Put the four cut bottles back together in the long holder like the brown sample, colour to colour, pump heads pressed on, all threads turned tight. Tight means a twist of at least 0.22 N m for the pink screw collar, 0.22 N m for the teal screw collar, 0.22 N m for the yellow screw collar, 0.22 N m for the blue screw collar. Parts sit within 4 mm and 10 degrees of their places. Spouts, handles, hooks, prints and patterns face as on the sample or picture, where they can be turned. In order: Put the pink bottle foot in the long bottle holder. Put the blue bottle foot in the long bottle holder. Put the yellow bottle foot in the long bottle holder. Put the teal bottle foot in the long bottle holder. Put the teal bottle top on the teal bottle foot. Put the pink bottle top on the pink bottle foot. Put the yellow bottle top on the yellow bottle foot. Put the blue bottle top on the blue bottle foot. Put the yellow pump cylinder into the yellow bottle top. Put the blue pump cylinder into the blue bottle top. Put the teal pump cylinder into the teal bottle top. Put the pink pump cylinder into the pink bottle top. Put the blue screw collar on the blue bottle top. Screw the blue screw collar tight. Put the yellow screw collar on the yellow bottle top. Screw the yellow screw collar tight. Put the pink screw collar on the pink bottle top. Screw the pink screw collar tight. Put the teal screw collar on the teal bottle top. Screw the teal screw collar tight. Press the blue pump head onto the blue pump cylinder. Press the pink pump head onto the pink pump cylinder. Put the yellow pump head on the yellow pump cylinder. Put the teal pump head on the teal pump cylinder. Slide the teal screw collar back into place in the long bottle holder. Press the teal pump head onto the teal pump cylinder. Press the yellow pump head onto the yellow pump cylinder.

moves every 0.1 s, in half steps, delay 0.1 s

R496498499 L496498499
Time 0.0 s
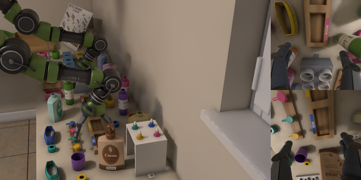C527 R464677515500600500598500520126t500425646i512574647m488574647e401591502 L442677623500600500402500480126t500575645i512426647m488426647e379591610

R496492499e508486502 L496492499e508486502
R496480499e508476502 L496480499e508476502
R496468499e508464502 L496468499e508464502
R496464499e508458502 L496464499e508458502
R496474501e508466502 L496474499e508466502
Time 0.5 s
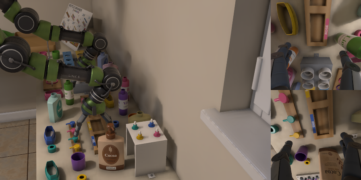C527 R464674515500600500598500520126t500425646i512574647m488574647e401587502 L442674623500600500402500480126t500575645i512426647m488426647e379587610

hold
hold
hold
R514494502503500488500 L513494504503500488500
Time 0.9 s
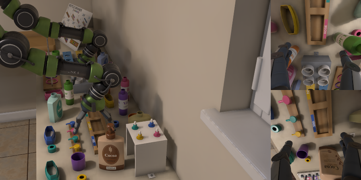C527 R464672515500600500598500520126t500425646i512574647m488574647e401585502 L442672623500600500402500480126t500575645i512426647m488426647e379586610

R530490504505500476500 L529490506505500474500
R536484506508500459500 L535484508508500459500
R527476506510500451500 L526476505511500449500
R496466501511500447500 L494464498511500447500
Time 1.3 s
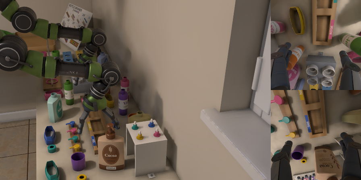C527 R469670516515599503597485520126t500425646i512574647m488574647e393593500 L447670624515599503403516480126t500575645i512426647m488426647e370593608

R464454494510500451500 L463452491510500451500
R445442488509500453500 L445436488509502453500
R455414491509500455500 L455410491509504455500
R472396496508494457500 L473394492510512457500
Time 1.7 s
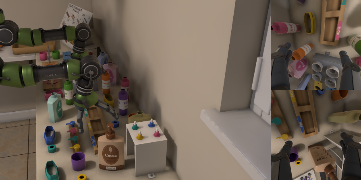C527 R466664515539592508590460518126t500425646i512574647m488574647e375604496 L444664623540591508411541482126t500575645i512426647m488426647e352604604

R485396502504478464500 L490408491511530468500
R490418507498460472500 L495438488511548482500
R489452509492446485500 L494470486512560495500
R487480511487440494500 L489488487513564504500
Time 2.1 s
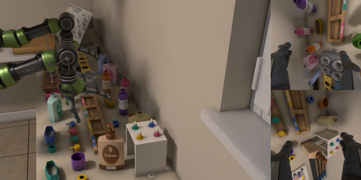C527 R463647515558580516576440525126t500425646i512574647m488574647e361609494 L441648621559581506419559497126t500575645i512426647m488426647e339609602

R481498507485436500500 L484498485512566508500
R478500504485436502500 L481496488514566508500
R479492502482436503500 L480482496514566508500
R483480501483436501500 L485466508517564505500
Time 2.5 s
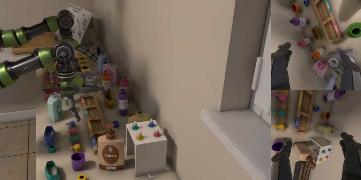C527 R460645517549581532557442559126t500425646i512574647m488574647e360609493 L439646619555583488425555537126t500575645i512426647m488426647e339609602

R489462501482436499500 L490446522520564504500
R496448499481436494500 L491432533522564502500
R500438494479436494500 L488422540524564503500
R499432489479436494500 L481422544526562505500
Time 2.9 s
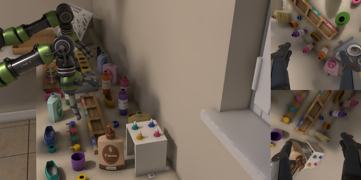C527 R458639517536585539529450581126t500425646i512574647m488574647e363609494 L437637622546586478444547568126t500575645i512426647m488426647e342608604

R494432484476438495500 L472422548526560510500
R490432478474440497500 L464422552530560513500
R487432473471440498500 L457420556531558515500
R484432468469440499500 L451420561532558518500
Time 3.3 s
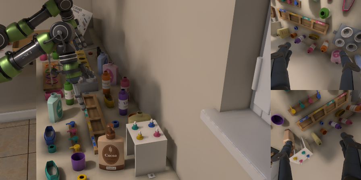C527 R457627515524589538496462592126t500425646i512574647m488574647e367607495 L432624631533592478471532590126t500575645i512426647m488426647e345607606

R484432462466442501500 L446420566533554522500
R482432455466444503500 L439420566534552526500
R479430450463446506500 L438422565532546528500
R478430448462448508500 L440430558528540527500
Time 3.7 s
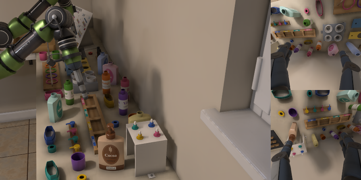C527 R455616508513596526464480591126t500425646i512574647m488574647e371606495 L423611642515598488499512599126t500575645i512426647m488426647e349605609

R476432447462452508500 L449444546523530521500
R477438450464458508500 L461460533518522516500
R481448457471466506500 L476478518510512509500
R485462466479476507500
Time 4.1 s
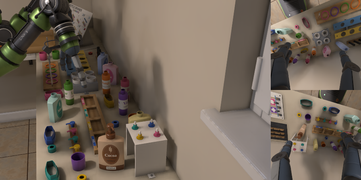C527 R451605499503600507440496580126t500425646i512574647m488574647e374604496 L415602650502600500516500599126t500575645i512426647m488426647e351604610

R491480481488486505500
L498498499
R497498497
hold
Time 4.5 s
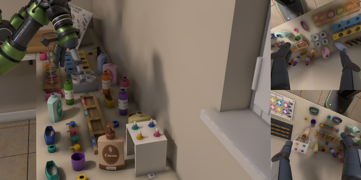C527 R450601495500600500434500575126t500425646i512574647m488574647e375604496 L414601651501600501517499598126t500575645i512426647m488426647e351604611

hold
hold
R498498499
R496498499 L497498497
hold
R496498499
L496498499
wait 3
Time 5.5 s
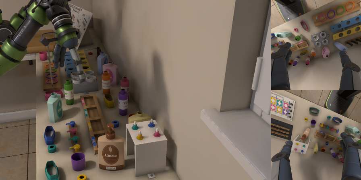C527 R449601495500600500434500575126t500425646i512574647m488574647e375604496 L414601651501600501517499598126t500575645i512426647m488426647e351604611

B504500501
B512499504
B524498507
B535496510
R508504500500500500500 B543496512
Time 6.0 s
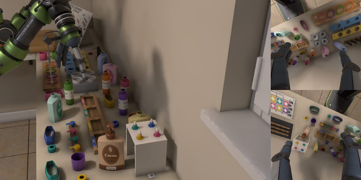C527 R455600498501600500433501574126t500425646i512574647m488574647e385604498 L417600653502600501516499599126t500575645i512426647m488426647e358604612

B548495514
R504502499 B550496514
B548496514
B543496513
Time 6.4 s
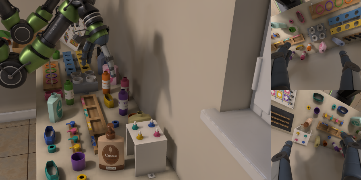C527 R479602506501600500430500571126t500425646i512574647m488574647e406604504 L435601660501600501512499599126t500575645i512426647m488426647e375604617

B535496511
B526498508
B515499505
hold
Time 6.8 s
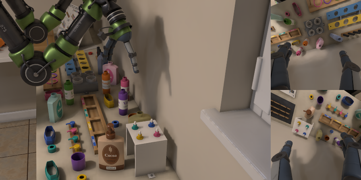C527 R493601513501600500428500569126t500425646i512574647m488574647e418604508 L444601665501600501509499600126t500575645i512426647m488426647e385604620

hold
hold
hold
hold
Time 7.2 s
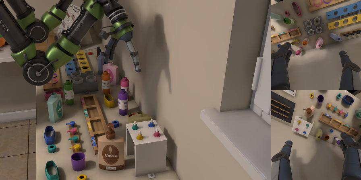C527 R492601513501600500428501569126t500425646i512574647m488574647e418604508 L443601665501600501509499600126t500575645i512426647m488426647e385604620

hold
R483514504499496502500t500507500i500493500m500493500 L489516489500498500500t500492500i500508500m500508500
R459528508499490502500t500512500i500488500m500488500 L469532475500494500500t500488500i500512500m500512500
R429548513497480503500t500511500i500489500m500489500 L447556460500488500500t500489500i500511500m500511500
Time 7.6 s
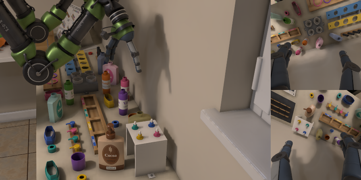C527 R492602513500600500427500568123t500429646i512569647m488569647e416605507 L444603664501600501508499600122t500570646i512431647m488431647e382605618

R410564517497474503500t500511499i500490499m500490499 L433572451500484500500t500489500i500511500m500511500
R400576520494468504500t500511500i500489500m500489500 L427586444500480500500t500489500i500511500m500511500
R400584522494466504500t500511500i500489500m500489500 L427594440498480499500t500489500i500511500m500511500
R402588522494464504500t500512500i500488500m500488500 L428598441497478501500t500489500i500511500m500511500
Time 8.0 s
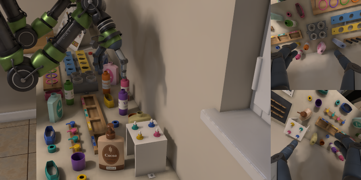C527 R477613516499600497417501556093t500444646i512555647m488555647e397611503 L433615656501600501499499600093t500556646i512446647m488446647e366611610

R401590524494464504500t500511500i500489500m500489500 L428600441497478501500t500489500i500511500m500511500
R399590524494464504500t500505500i500495500m500495500 L428600441499478502500t500489500i500511500m500511500
R397590523494464504500t500511499i500492499m500492499 L427600440500478500500t500490499
R395588522494464504500t500503500i500497500m500497500 L425598439500478500500t500498500i500502500m500502500
